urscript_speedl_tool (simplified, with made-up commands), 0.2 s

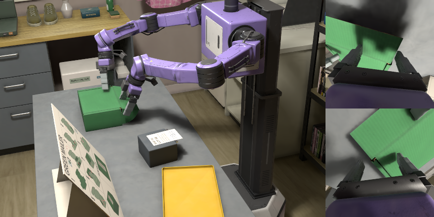R -287 836 1815, 2 95 -32, -15 -31 -94, 94. L -199 848 1643, -42 90 13, 21 23 -95, 94. Base. Camera 923, -2 47 88, 100 5 0

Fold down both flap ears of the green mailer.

right: speedl(in_tool([-0.002, 0.047, -0.028, 0.70, -0.14, -0.04]), a=5)
right: rq_move(0)
left: speedl(in_tool([0.000, 0.000, 0.000, 0.00, 0.00, 0.00]), a=5)
left: rq_move(0)
set_base([0.000, 0.000, 0.00])
